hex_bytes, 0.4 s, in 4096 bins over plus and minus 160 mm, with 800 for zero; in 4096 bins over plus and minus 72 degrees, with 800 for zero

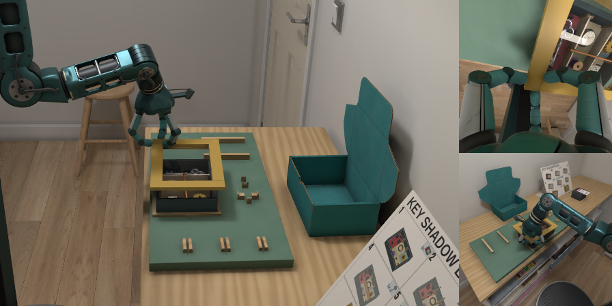R -143 698 1398, 10 99 -7, -15 -6 -99, 31, tips 0 -24 136, 21 12 138, -20 12 137. Base. Camera 803, 2 45 89, 100 -5 0

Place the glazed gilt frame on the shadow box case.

7EF85A841800800800E3B8008008008008007F3800800800800800800
